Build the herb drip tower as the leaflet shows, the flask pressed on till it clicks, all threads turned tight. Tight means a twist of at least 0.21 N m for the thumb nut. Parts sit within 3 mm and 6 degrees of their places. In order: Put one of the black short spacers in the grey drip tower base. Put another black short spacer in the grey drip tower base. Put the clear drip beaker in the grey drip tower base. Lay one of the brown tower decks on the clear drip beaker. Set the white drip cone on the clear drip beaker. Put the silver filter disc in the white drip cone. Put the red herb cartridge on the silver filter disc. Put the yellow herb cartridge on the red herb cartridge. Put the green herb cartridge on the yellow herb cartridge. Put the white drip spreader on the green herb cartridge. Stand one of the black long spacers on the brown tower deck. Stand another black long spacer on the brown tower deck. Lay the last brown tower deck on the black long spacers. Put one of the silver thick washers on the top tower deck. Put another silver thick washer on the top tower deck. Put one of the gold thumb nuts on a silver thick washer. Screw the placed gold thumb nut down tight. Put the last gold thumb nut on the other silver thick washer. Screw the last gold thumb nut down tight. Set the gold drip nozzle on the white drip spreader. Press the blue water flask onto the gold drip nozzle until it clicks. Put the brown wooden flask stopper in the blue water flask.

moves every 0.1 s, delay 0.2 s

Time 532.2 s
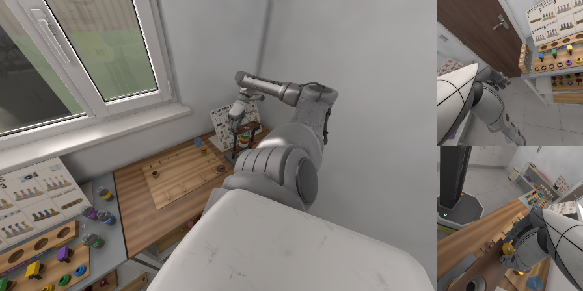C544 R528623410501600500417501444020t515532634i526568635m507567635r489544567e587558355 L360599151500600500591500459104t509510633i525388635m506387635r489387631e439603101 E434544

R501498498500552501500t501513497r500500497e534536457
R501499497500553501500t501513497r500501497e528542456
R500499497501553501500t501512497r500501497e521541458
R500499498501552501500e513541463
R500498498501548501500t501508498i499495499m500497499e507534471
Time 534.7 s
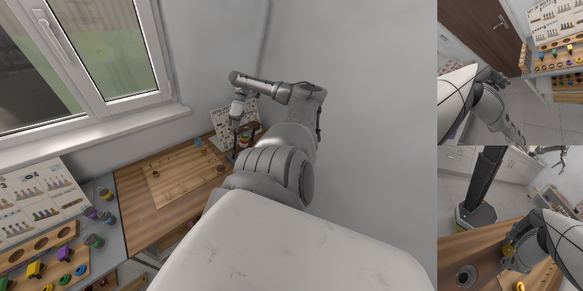C544 R528623410500600500459500409022t515529635i526567635m507567636r489543572e578558362 L360600151500600500591500459104t509510633i525388635m506387635r489387631e439603101 E434544

R501499499501551500500t501512497r500500497
R502499499501552500500t501511497i499492498r500500497
R502499499501552501500t500511497r500500497e539520460
R501499499500553501500t500511497r500500497e534536457
R501499498500553501500t500511497r500500497e528544456
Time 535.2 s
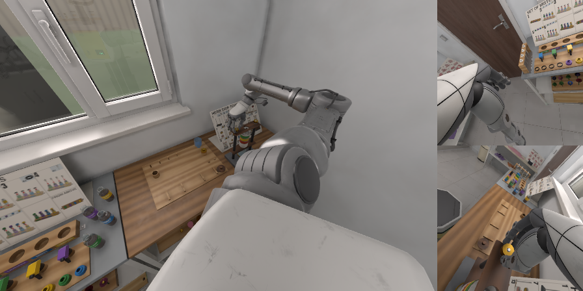C544 R528623410501600500405501468019t515531634i526567636m506566635r489543567e594562348 L360599151500600500591500459104t509510633i525388635m506387635r489387631e439603101 E434544

R501499499501553501500t500511498r500501497e520542459
R502499499501553501500t500511497r500501497e517531463
R501499498502548501500t500508498i499494498m500497499r500500499
R501499498502532501500t500502500i499498500m500499500r500499501
R501499498501514501500t500499500i499500500m500500499r500499502
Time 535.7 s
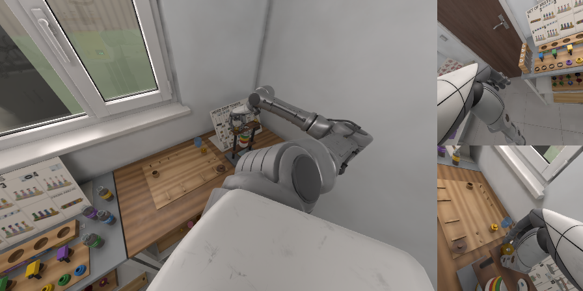C544 R528622410501600500420501560019t515531634i527567636m506567635r489544562e604578331 L360599151500600500591500459104t509510633i525388635m506387635r489387631e438603101 E434544

R501499499500501500500t500499500i500501500m500500499
R500499499500490500500m500500499
R501499499500473500500t500499500m500501500
R501499499500459500500t499497499i500503499m500503500e491487520
R501499499500452500500m500504500
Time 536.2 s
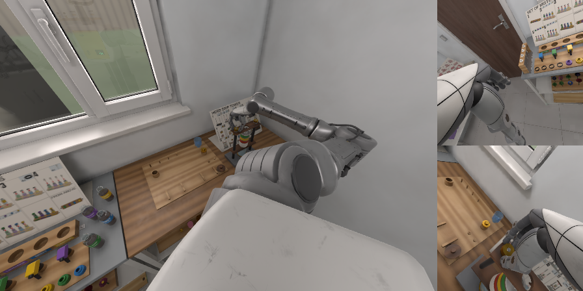C544 R528622410501600500413501550023t515530634i527569636m506569635r489543564e604577331 L360599151500600500591500459104t509510633i525388635m506387635r489387631e438603101 E434544

R500499500500451501500t500498500i500503500
R500498500500450500500r500500501
R500498500499450500500i499502500r500500504
R500498499499450499500t500501500r500500505
R500498500499451499500t500502500i499497500m501499501r500500506
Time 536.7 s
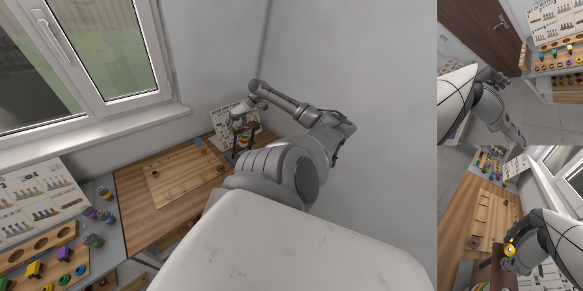C544 R528623410500600501406500466030t515527634i527573636m506573635r489543566e593573347 L360599151500600500591500459104t509510633i525388635m506387635r489387631e438603101 E434544

R500498500500450499500t501505500i500495500m501496500e466476534
R501499499500454499500i500495500m500496500e470459531
R502498499500468499500t500499500i500495500m500495500e479461521
R502498499500483499500i500495500m500496500e487474512
R502498499500495499500i499500500m500495500
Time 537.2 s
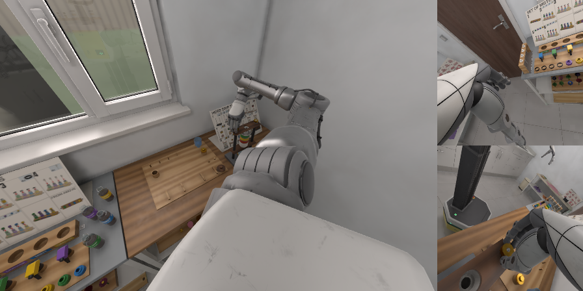C544 R528623410499600500460500409023t515529634i526569636m507568635r489543572e579560361 L360599151500600500591500459104t509510633i525388635m506387635r489387631e439603101 E434544

R502499499500502499500t500504499i499497499m500499499r500500499e499492501
Rt501509498i499495498m500498498r500501497e500494500
Rt501513497i499493498m500496497r500500497
Rt501511498m500495498r500500497
Rt500510498r500500497
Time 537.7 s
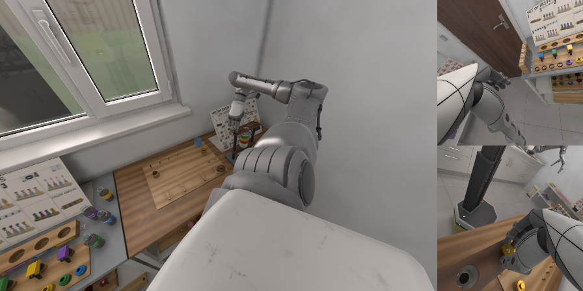C544 R528623410500600500460500408020t515531634i526568635m507567635r489544569e577556363 L360600151500600500591500459104t509510633i525388635m506387635r489387631e439603101 E434544

R501499499500505500500t500509498r500500497
R501499499500522500500t500509498r500500497
R501499499500540500500t500509498r500501497
R502499498501550500500t500509498r500501497e537503472
R502499498501552500500t500510498r500501497e539510467
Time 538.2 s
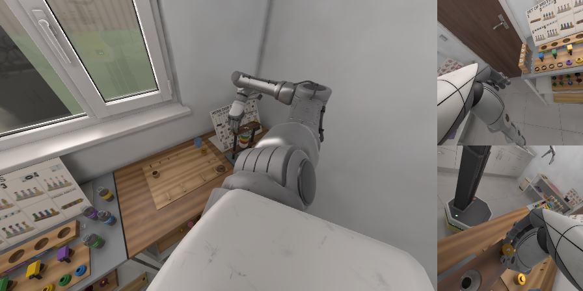C544 R528623410501600500429500430020t515531634i526568636m507567635r489544564e583558359 L360600151500600500591500459104t509510633i525388635m506387635r489387631e439603101 E434544

R502499499500552501500t500510498e538526461
R501500499500552501500t500510497r500501498e533543457
R501500499501552501500t500510497e527549455
R501499498501552501500t500509497r499502499e521542458
R501499498501552501500t500509498i499493498e514538463
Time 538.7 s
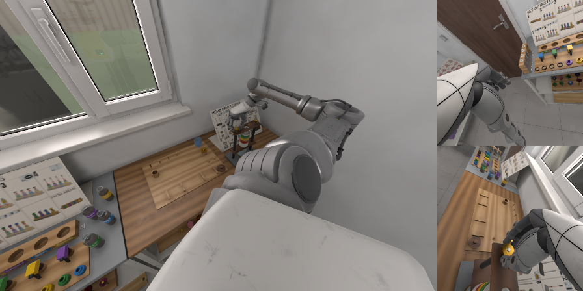C544 R528622410501600499400501505020t515532634i526568636m507567635r489546561e600570340 L360599151500600500591500459104t509510633i525388635m506387635r489387631e438603101 E434544

R501499498501548501500t500506499i499495499m500496499
R500499498502532501500t500502500i500498500m500499500r501499500
R500499498501514500500t500499500i499500500m500500499
R500500499501500500500i500501500m500500499
R501500499501490500500m500500499
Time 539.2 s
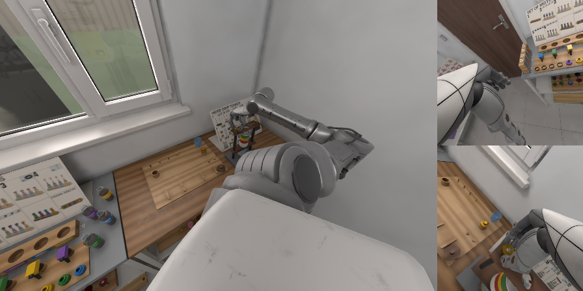C544 R528622410500600500424500564022t515530634i526569636m507569635r489546560e604582329 L360599151500600500591500459104t509510633i525388635m506387635r489387631e438603101 E434544

R501500499500473500500t500499500i500501500m500501500e497490511
R501499499500459500500t500497500i500503500m500503500
R500499500500452500500t500498500i499503499
R500498500500450500500
R500498500499450500500i500502500m500502500r500498505
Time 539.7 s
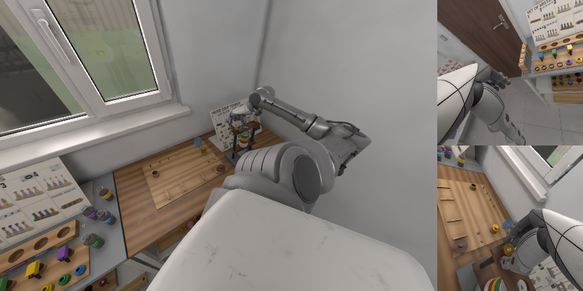C544 R528623410500600501401500511028t515528634i525572636m507572635r490546560e601577336 L360599151500600500591500459104t509510633i525388635m506387635r489387631e438603101 E434544

R500498499499450500500r500499506
R500499499499450499500r500499507
R500499499499450499500t500501500i500497499m500498500r500499507
R501498500499450499500t501504500i500493499m500495500e466469536
R501498500500454499500t500499500i500495500e470457532
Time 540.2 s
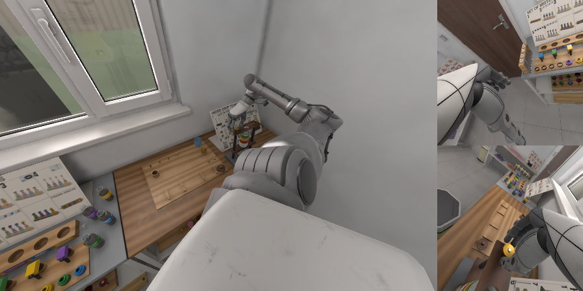C544 R528623410499600501423500436029t515528634i526573636m507573635r490544569e586572353 L360599151500600500591500459104t509510633i525388635m506387635r489387631e438603101 E434544

R502498499500468499500t500499500i500496500m500495500e479465521
R502498498500483499500i500501500m500495500e487480512
R502498499500495499500m500498500
R502499499500506499500t500504499i500498499m500499499e502492499
R502499499500525499500t501508498i499494499m500497498r500500497
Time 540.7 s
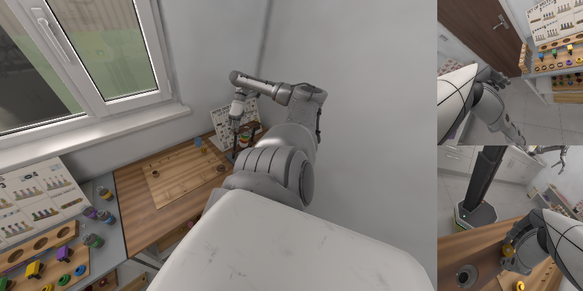C544 R528622410500600500461500408024t515528634i526570635m507568636r490543571e577558363 L360598151500600500591500459104t509510633i525388635m506387635r489387631e439603101 E434544

R501499499500542500500t501509498m500496498
R502499499500551500500t500509498i499495499m499495498r500500497
R502499499501552500500t500509498r500500497
R501499499501552500500t500509498i499495498m500494498r500500497e537521462
R501499499501553501500t500509498r500500497e534536457
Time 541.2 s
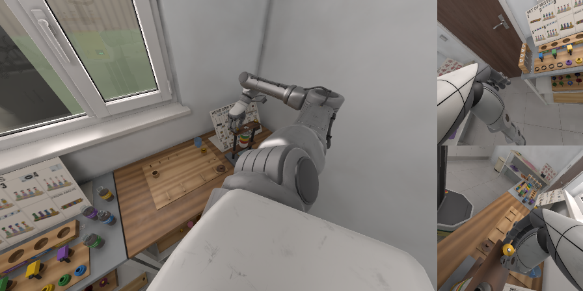C544 R528623410501600500413501451020t515531633i526567635m506567635r490543567e590560352 L360599151500600500591500459104t509510633i525388635m506387635r489387631e439603101 E434544

R501499499501553501500t500509498i499495499m500495498r500500497e528542456
R502499499501553501500t500509498r500501497e521539459
R501499499501553501500t500509498r500501497
R501499500502549501500t500506498i499497499m500495498r500500499e512520472
R501499500502532501500t500501500i500500499m500497499r500499501
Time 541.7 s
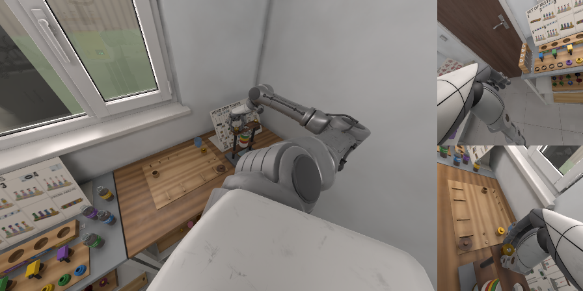C544 R528622410501600499408502540020t516532633i526566635m507569635r490544562e603576333 L360599151500600500591500459104t509510633i525388635m506387635r489387631e438603101 E434544

R501499500501514501500t500499500i500501500m500499500r500499502
R502500501501501501500t500499500i500501500
R502500500501491501500t500499500i500501500m500500499e499501501
R502500499500474500500t500498500i500501500e493504509
R501499499500459499500t500497500i499502500m500502500e487500520
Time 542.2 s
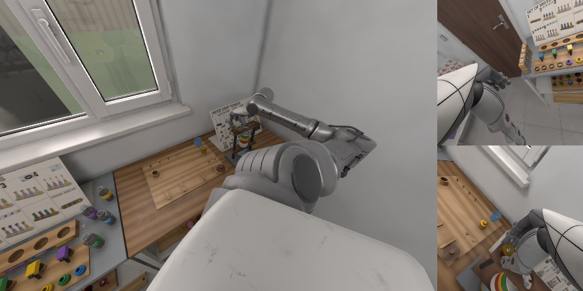C544 R528623410500600500420500560023t515530634i526569635m507569635r490543564e604579329 L360599151500600500591500459104t509510633i525388635m506387635r489387631e438603101 E434544

R500499500500451500500t500499500m500502500
R500498500499450500500
R500498499499450500500i500501500m500501500r500500501
R500498499499450500500i500502500m500502500r500500503
R500498499499450500500i500502500r500500505e469481538
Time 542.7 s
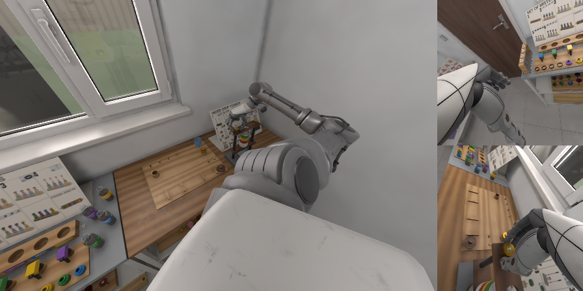C544 R528623410500600501401500484027t515528634i525571635m507572635r490543564e595577343 L360599151500600500591500459104t509510633i525388635m506387635r489387631e438603101 E434544

R500498500499450500500i500498500m500498500r500500506
R500498500500450499500t501504501i500496500m500495500e467470535
R500498499500454499500i500496500e470463531
R501498499500468498500t501504500i500496500m500495500
R502498499500483499500t500500499i500501500m500495500
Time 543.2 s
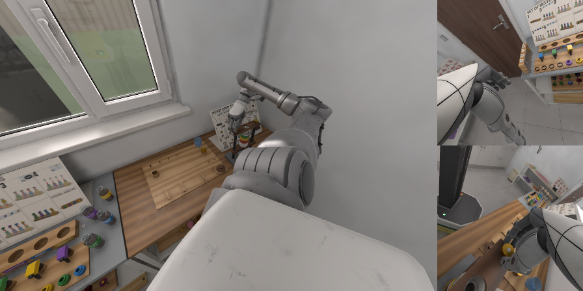C544 R528623410499600500449500414023t515530635i526569635m507569635r490543571e580565360 L360599151500600500591500459104t509510633i525388635m506387635r489387631e439603101 E434544

R502498499500496499500t500503500i500499500m500499500
R502499499500506499500t501508499i499497499m500498499r500500499
R502500499500525500500t501513497i499494498m499496497r500500497
R501500498500542500500t501513496m499494497e528505479
R502499498500551500500t501512497r500500497
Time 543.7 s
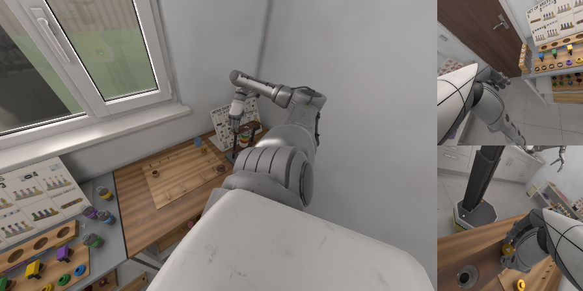C544 R528622410500600500443500418020t515532634i526569635m507567635r490543569e580563360 L360598151500600500591500459104t509510633i525388635m506387635r489387631e439603101 E434544

R502499498500553500500t501512497m500496499r500500497
R502499497500553501500t501512497r500500497e538505463
R501499497501552501500t501512497r500500497e535515459
R501499497501552501500t501512497m500495498r500501497e528531458
R501499499501553501500t500511497m500493497r500501497e521538459
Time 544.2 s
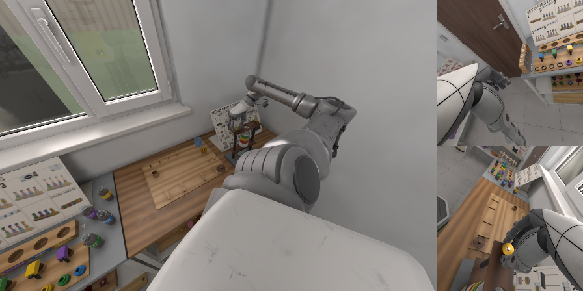C544 R528623410501600499401501485020t516532634i526568635m507569636r490543565e597566344 L360599151500600500591500459104t509510633i525388635m506387635r489387631e438603101 E434544

R500499500501553501500t500511497e517528464
R500499500501548501500t500511497r499501498
R500498500502530501500t500511497i499496499
R500499500502512501500t500511497r500502499
R501499500t500509498i499498500
